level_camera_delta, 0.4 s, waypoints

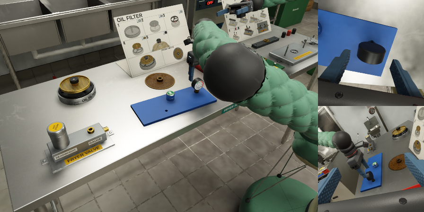R 341 377 1191, -79 7 -61, -56 31 77, 110. L 179 558 900, 0 100 -1, 89 0 46, 70. Base. Camera 657, 0 63 78, 100 -1 0

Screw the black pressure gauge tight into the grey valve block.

R499500500500500500500 L500538500
